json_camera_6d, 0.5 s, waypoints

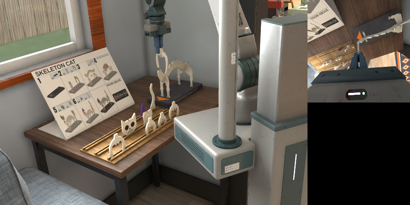R 24 -231 1585, 7 92 38, 82 -27 51, 5. Base. Camera 1430, -7 -92 -39
{"arm": {"position": [0.024, -0.231, 1.585], "rotation": [-0.574, -0.272, 0.773, 0.816, -0.272, 0.510], "gripper": 0.005}, "base": [0.000, 0.000, 0.000]}

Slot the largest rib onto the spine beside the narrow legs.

{"arm": {"position": [0.047, -0.227, 1.670], "rotation": [-0.785, -0.186, 0.591, 0.615, -0.346, 0.709], "gripper": 0.000}, "base": [0.000, 0.000, 0.000]}
